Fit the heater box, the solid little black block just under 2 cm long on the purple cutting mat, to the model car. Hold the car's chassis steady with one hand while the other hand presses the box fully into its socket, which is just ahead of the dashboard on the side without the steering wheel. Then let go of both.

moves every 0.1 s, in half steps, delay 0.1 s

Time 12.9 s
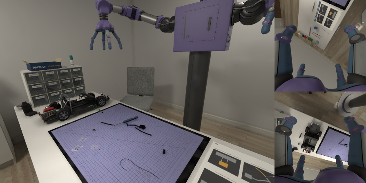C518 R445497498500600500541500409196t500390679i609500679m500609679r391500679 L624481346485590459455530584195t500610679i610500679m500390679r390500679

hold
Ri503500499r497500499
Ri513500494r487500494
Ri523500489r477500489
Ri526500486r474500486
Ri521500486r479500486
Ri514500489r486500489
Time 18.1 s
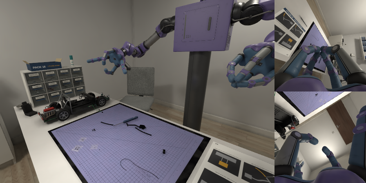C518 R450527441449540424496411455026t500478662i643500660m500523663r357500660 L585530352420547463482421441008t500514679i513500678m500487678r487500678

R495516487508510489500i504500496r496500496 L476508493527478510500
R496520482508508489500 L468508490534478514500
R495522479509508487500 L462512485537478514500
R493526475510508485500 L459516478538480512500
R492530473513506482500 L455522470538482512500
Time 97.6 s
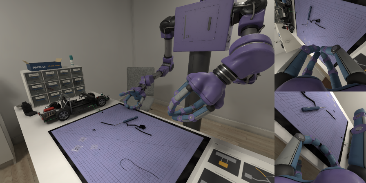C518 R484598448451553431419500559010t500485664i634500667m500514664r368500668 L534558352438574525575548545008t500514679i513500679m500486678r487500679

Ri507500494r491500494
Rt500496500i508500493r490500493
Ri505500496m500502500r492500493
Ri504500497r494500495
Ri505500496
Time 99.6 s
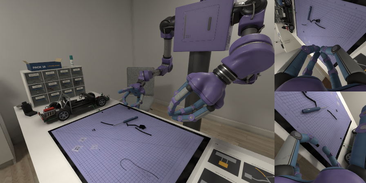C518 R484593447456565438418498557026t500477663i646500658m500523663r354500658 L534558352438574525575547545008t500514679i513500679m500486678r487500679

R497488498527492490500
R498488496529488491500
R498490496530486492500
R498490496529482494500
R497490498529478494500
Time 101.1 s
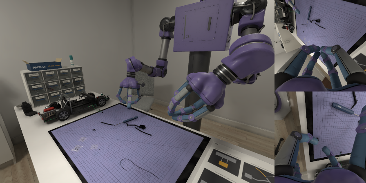C518 R483589447488597480402485490026t500477663i646500658m500523663r354500658 L534558352438574525575547545008t500514679i513500679m500486678r487500679

R500504497516466499500
R500506497514466498500
R500510500512466496500
R500510500511466495500
R499512502511466495500
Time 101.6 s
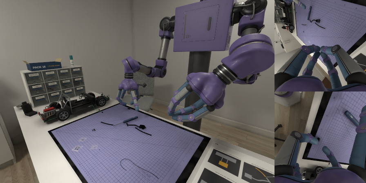C518 R484591447494599490410491457026t500477663i646500658m500523663r354500658 L534558352438574525575547545008t500514679i513500679m500486678r487500679

R499514502511464495500
R502514501510464497500
R502512501508466496500
R502512501508468496500
R500512500507472497500
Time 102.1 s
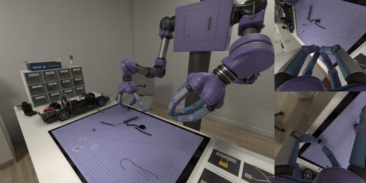C518 R484594447501600498429499429026t500477663i646500658m500523663r354500658 L534558352438574525575547545008t500514679i513500679m500486678r487500679

R500510500507478497500
R500506500504486498500
R500504500503492500500
hold
hold
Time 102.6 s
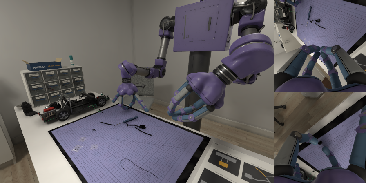C518 R484596448502600502441503419026t500477663i646500658m500523663r354500658 L534558352438574525575548545008t500514679i513500679m500486678r487500679

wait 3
Rm500498499
R500504500t500502499i496500503m500496498r504500503
R500506500t500501500i499500500m500499499r499500500
R500510500t500502499i497500502m500497498r503500502
R500510500500498500500t500504501i503500498m500497501r497500498
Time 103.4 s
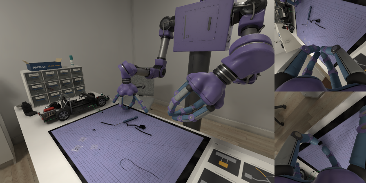C518 R484597448502600503441503419023t500479662i643500659m500521662r356500659 L534558352438574525575547545008t500514679i513500679m500486678r487500679

R500510500t500501500i501500500m500498500r499500500
R499508502t500501499i495500504m500498499r505500504
Rt500501500i499500500m500499500r500500499
R500502500t500502499i499500501m500498499r502500502
Rt500502500i496500503r504500503
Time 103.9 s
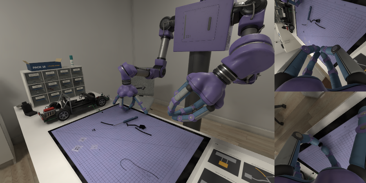C518 R484599448502600503442503419017t500481662i642500661m500518662r358500660 L534558352438574525575547545008t500514679i513500679m500486678r487500679

Rt500500501i502500498m500499500r498500499
Rt500501500i498500501m500499500r502500501
Rt500500501i505500496r496500497
Rt500504500i504500497m500497501r497500497
Rt500504501
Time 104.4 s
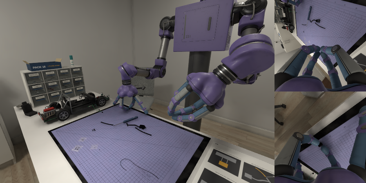C518 R484599448502600503442503419014t500483662i644500659m500516661r359500662 L534558352438574525575547545008t500514679i513500679m500486678r487500679

Rt500505500m500496501
Rt500505500m500496500
Rt500505500m500495500
Rt500499500m500495500
Rt500500499m500499499r497500497
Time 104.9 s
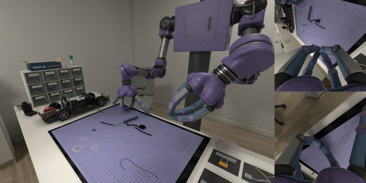C518 R484599448502600503442503419002t500490663i646500657m500511663r357500661 L534558352438574525575547545008t500514679i513500679m500486678r487500679

Rt500501498i497500503m500499498r499500499
Rt500504498i496500504m500499498r501500500
Rt500503499
Ri497500502r499500499
Ri499500501
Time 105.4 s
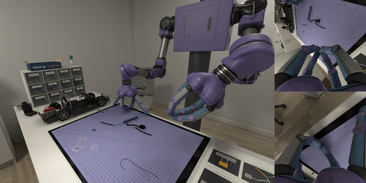C518 R484599448502600503442503419002t500490663i641500662m500511662r363500665 L534558352438574525575547545008t500514679i513500679m500486678r487500679

Rr496500497
hold
hold
hold
hold
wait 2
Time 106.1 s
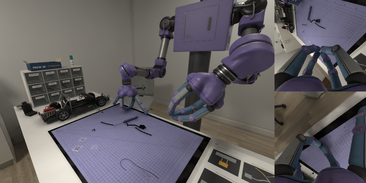C518 R484599448502600503442503419002t500490663i641500662m500511662r359500662 L534558352438574525575547545008t500514679i513500679m500486678r487500679

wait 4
R500498500
R500496500
R500490500
R498482499500498500500
R497468500501494498500
R497454500501490498500
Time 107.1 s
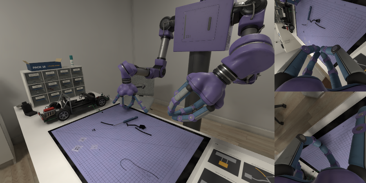C518 R484596448502600503443503418002t500490663i641500662m500511663r359500662 L534558352438574525575548545008t500514679i513500679m500486678r487500679

R494440501498486499500
R492432501498482499500
R483432503500478500500
R475436504499474502500
R464446509499470502500
